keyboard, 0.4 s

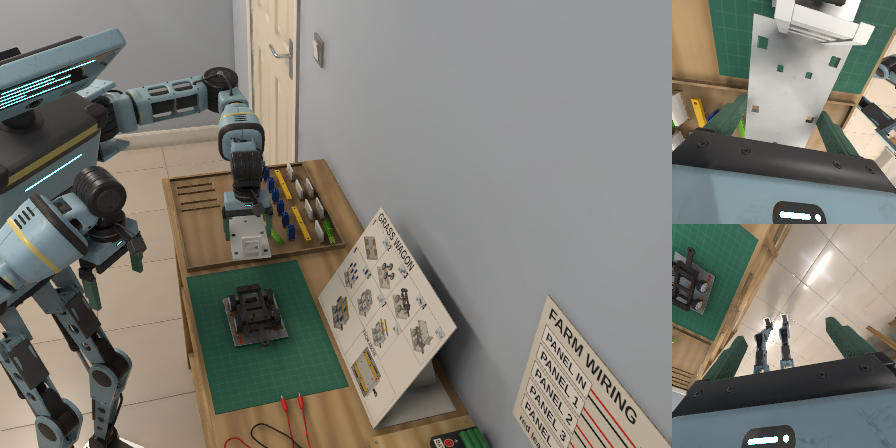R -371 890 999, 0 100 0, -42 0 -91, 110. L -177 1110 1460, 0 100 1, -98 0 -21, 95. Base. Camera 1220, 3 59 81, 100 -5 0

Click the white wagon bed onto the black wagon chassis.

L> d14 s90 q2 x10
